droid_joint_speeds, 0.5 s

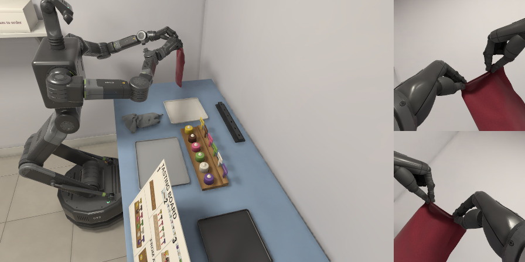R joints 83 -2 -84 74 154 48 -82, 632 212 1141, 81 42 -41, 36 19 91, 0, tips 14 40 125, 24 48 125, 7 51 126, -10 43 56, -22 42 51. L joints 39 53 -19 95 -85 13 147, 630 317 1140, 84 -37 -41, -37 17 -91, 0, tips 17 -45 125, 27 -52 126, 6 -50 127, -10 -43 56, -22 -42 51. Torso joints 287. Base. Camera 300 -1251 1770, 24 72 -66, 96 -26 7

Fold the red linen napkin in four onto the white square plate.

[0.00, -0.01, 0.00, -0.01, 0.00, -0.01, 0.00, 1.00, 0.000, 0.000, 0.000, 0.000, 0.000, 0.000, 0.000, 0.000, 0.000, 0.000, 0.000, 0.000, 0.000, 0.000, 0.000, 0.01, 0.00, -0.01, 0.00, -0.02, -0.01, 0.02, 1.00, 0.000, 0.000, 0.000, 0.000, 0.000, 0.000, 0.000, 0.000, 0.000, 0.000, 0.000, 0.000, 0.000, 0.000, 0.000, 0.000, 0.000, 0.000, 0.000]
